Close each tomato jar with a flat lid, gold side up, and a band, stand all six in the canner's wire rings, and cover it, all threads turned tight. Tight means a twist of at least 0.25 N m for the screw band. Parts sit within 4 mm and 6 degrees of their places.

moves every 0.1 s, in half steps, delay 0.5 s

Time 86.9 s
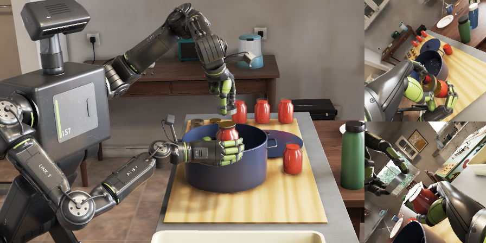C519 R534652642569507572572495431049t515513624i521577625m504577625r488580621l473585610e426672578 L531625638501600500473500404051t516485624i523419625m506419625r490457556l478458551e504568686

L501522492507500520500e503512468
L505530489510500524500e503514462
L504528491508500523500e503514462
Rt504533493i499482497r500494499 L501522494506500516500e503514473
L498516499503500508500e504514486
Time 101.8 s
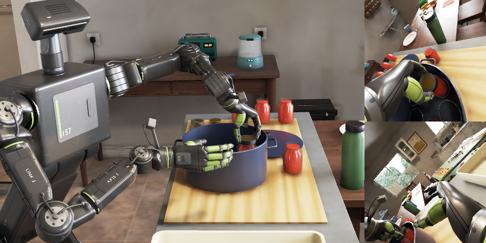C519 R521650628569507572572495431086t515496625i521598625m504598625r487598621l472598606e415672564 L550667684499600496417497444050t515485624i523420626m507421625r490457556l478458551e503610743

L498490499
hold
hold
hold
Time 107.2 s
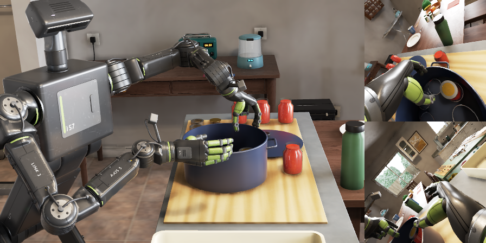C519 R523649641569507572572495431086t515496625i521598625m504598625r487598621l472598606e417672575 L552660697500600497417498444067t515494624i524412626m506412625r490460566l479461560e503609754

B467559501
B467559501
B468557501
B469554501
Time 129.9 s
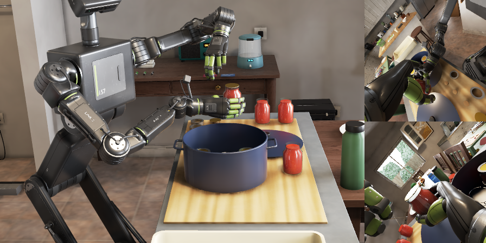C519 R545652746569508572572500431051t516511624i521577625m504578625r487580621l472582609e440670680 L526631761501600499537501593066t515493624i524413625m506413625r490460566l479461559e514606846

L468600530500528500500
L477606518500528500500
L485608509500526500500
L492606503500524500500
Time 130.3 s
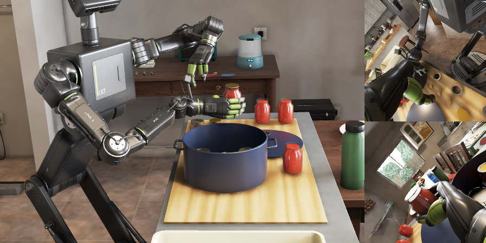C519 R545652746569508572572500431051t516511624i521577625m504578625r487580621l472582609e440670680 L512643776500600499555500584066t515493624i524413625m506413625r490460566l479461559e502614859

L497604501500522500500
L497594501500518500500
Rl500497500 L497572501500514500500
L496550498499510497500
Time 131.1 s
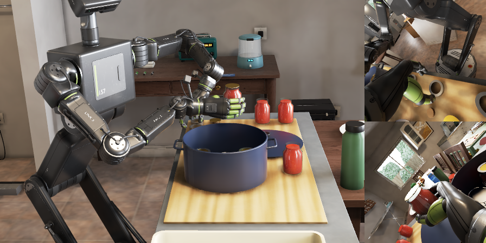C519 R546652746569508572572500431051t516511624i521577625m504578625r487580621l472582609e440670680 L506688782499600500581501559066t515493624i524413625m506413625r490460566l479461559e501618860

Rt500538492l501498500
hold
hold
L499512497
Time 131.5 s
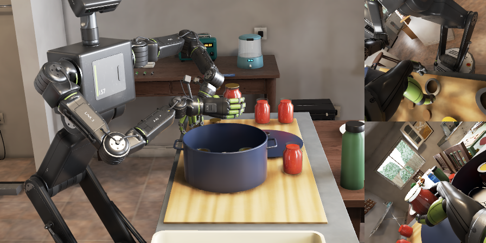C519 R546652746569508572572500431051t516511624i521577625m504578625r487580621l472582609e440670680 L506693782500600500582501557066t515493624i524413625m506413625r490460566l479461559e503618857

L502528496501500498500
L503536497
L503534497
L499524497
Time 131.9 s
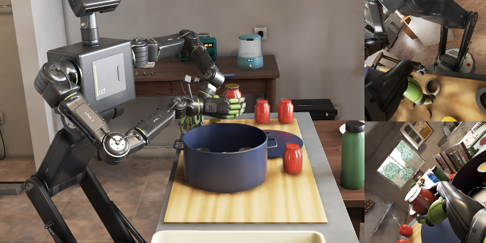C519 R546652746569508572572500431051t515511624i521577625m504578625r487580621l472582609e440670680 L506693782499600500582501557066t515493624i524413625m506413625r490460566l479461559e503618857

L496516498
hold
L497500501
hold
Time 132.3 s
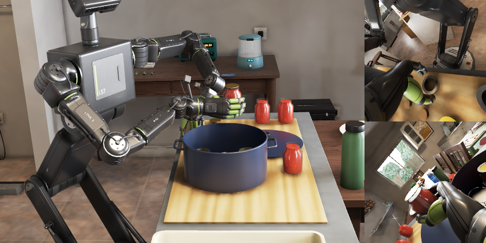C519 R546652746569508572572500431051t515511624i521577625m504578625r487580621l472582609e440670680 L507699782500600500582500557066t515493624i524413625m506413625r490460566l479461559e505619855

Lt500489500i500511500m500512500
Lt500492500i500503500m500503500
Lt500496500i500503500m500503500
Lt500497500i500503500m500503500
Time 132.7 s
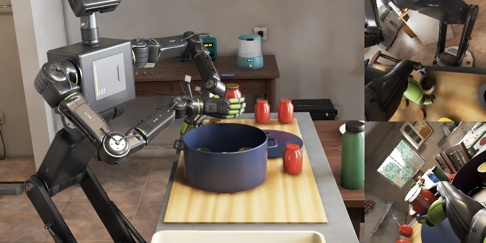C519 R546652746569508572572500431051t515511624i521577625m504578625r487580621l472582609e440670680 L507702781500600500582500557066t515493624i524413625m506413625r490460566l479461559e507620854

Lt500486498i499510499m500509498r500500498l500500499
Rt502538492l502496500 Lt501475496i499514498m499514497r500500497l501500497
Lt502471494i499515498m499514497
Lt503470494i499516498m500515497r500500497l501499497
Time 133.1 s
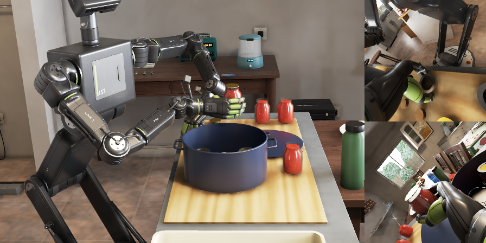C519 R546652746569508572572500431051t515511624i521577625m504578625r487580621l472582609e440670680 L507702782500600500582500557055t515488624i524417626m506418625r490460566l479461559e507620854

Lr500500497
Ll500500498
Lt502471494i498515498m499513497r500500497l500500498
L497488497t502472494i498514498m499512497l500500498
L497468497t502473495i498513498r500499497l500499498
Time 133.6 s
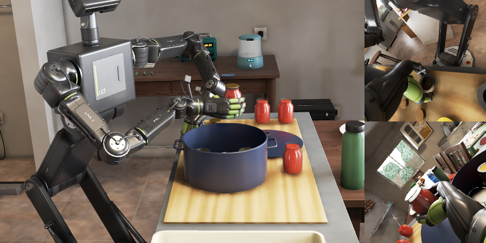C519 R546652746569508572572500431051t515511624i521577625m504578625r487580621l472582609e440670680 L507702782500600500582500557051t515486624i524420625m506421625r490460563l479460557e507620854

L501442492500496500500t502474495i499513498m500511497l500499498
L505416483500488500500t502475495
L506398475500476500500r499499499l500499499
L507388468501460498500t502476495i499512498
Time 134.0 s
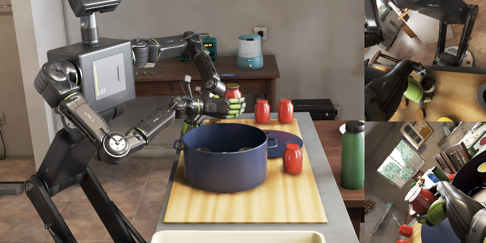C519 R546652746569508572572500431051t516511624i521577625m504578625r487580621l472582609e440670680 L507702782500600500582500557051t515487625i524421625m506421625r490460560l479460554e507620854

L511386463501444498500t502476496r499499499
L516390463500428500500m500510498r500498499
L519402465500418500500
L523416466500414500500
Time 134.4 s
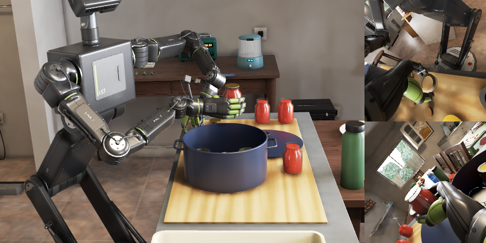C519 R546652746569508572572500431051t516511624i521577625m504578625r487580621l472582609e440670680 L508691780500600500580500560051t515487624i524420625m506421625r491459557l479459552e504618856

L524428469500414500500
L523438471500414500500
L521444470501412498500
L523448473501412498500
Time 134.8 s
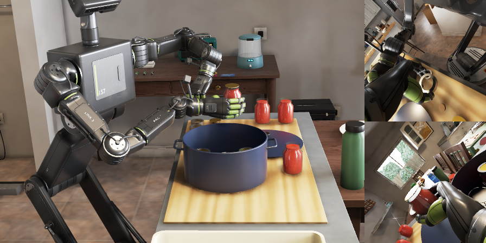C519 R546652746569508572572500431051t516511624i521577625m504578625r487580621l472582609e440670680 L511670773501600500557499582051t515487624i524420625m506421625r490458556l478458551e499616861

L523450473501412498500
L523454473500412500500e560468441
L524456475499412497500e562456426
L525456476501412498500e562450411
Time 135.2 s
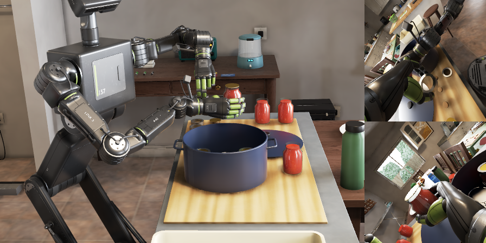C519 R546652746569508572572500431051t516511624i521577625m504578625r487580621l472582609e440670680 L517651766501600501489499599051t515487624i524420625m506421625r490457556l478458551e499615861

L523460477501412498500e558450401
L523462477501412498500e545442400
L523464477503414499500e525424404
L523466477502414501500e503406410
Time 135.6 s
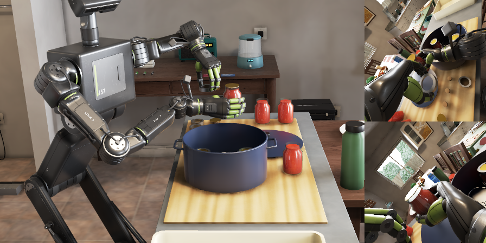C519 R546652746569508572572500431051t516511624i521577625m504578625r487580621l472582609e440670680 L522641760500600502432499573051t515487624i524420625m506421625r490457556l478458551e510611851

Ri499481496l500496501 L523466477501412498500e488400417
L525466476501412498500e477404416
L528470475501414498500e469410415
Rm501488497l502498500 L531474474501414498500e460418409
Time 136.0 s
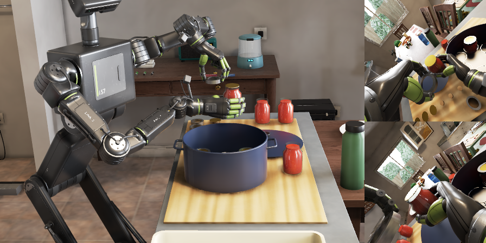C519 R546652746569508572572500431051t516511624i521577625m504578625r487580621l472582609e440670680 L529633756500600502401500517051t515487624i524420625m506421625r490457556l478458551e522599831

L531486472501414498500e462438406
L531504474501414498500e483480408
L524522480500424496500e505514426
L514538488499442497500e516528452
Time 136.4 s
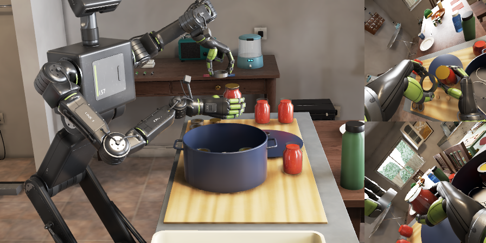C519 R546652746569508572572500431051t516511624i520577625m504578625r487580621l471582609e440670680 L534626751498600503411500454051t515487624i524420625m506421625r490457556l478458551e520579812

L503534497501462498500e514522473
L497516501e507512488
Le502504496
L494496498498500499500
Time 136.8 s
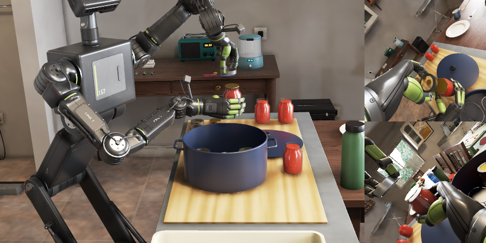C519 R545652746569508572572500431051t516511624i520577625m504578625r487580621l472582609e440670680 L541623745497600502450501413051t515487624i524420625m506421625r490457556l478458551e514566793

hold
hold
hold
hold
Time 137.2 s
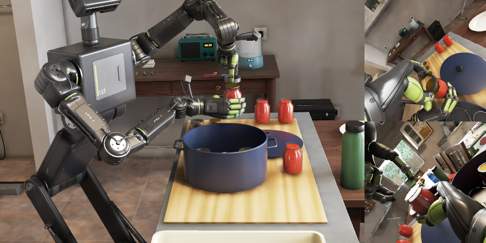C519 R546652746569508572572500431051t516511624i520577625m504578625r487580621l472582609e440670680 L544630743497600502487502401051t515487624i524420625m506421625r490457556l478458551e516570786

hold
hold
hold
L500502496502500510500e499502482
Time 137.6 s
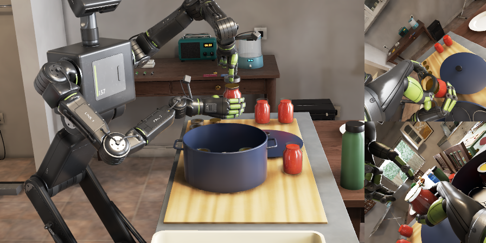C519 R545652746569508572572500431051t516511624i520577625m504578625r487580621l472582609e440670680 L544630743498600502487501401051t515487624i524420625m506421625r490457556l478458551e516570786

L503506493507500520500e495502465
L504508491507500525500e491502455
L503510493506498522500e490502457
L502510496505498515500e494506469
L498508499503500508500e499508482
L492504503e501504492
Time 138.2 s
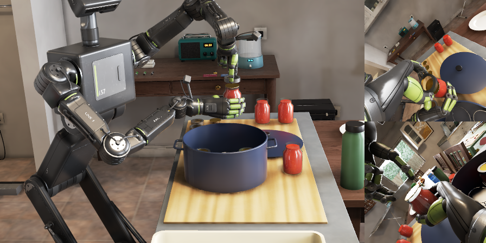C519 R545652746569508572572500431051t516511624i520577625m504578625r487580621l472582609e440670680 L544630743495600502487501401051t515487624i524420625m506421625r490457556l478458551e516570785

L488500502
L487502501497500488500
L487504501496502474500
L488506502497502472500
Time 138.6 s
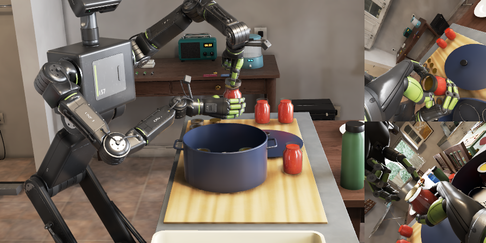C519 R546652746569508572572500431051t516511624i520577625m504578625r487580621l472582609e440670680 L545633741479598506487504401051t515487624i524420625m506421625r490457556l478458551e514571777

L493508501497500477500
L496506500497500486500
L497502501500508496500
L497500501499542502500
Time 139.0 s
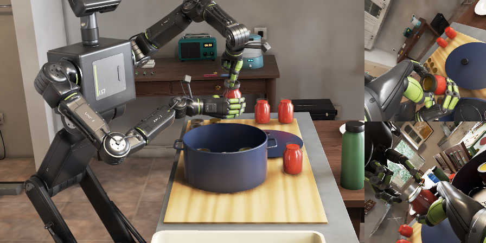C519 R546652746569508572572500431051t516511624i520577625m504578625r487580621l472582609e440670680 L544634742481598506487504401051t515487624i524420625m506421625r490457556l478458551e513570778

L497500501498582504500e495480543
L496498500498602504500e508494569
R495492502500498500500 L496498500499604506500
L498500499499604506500e529532595
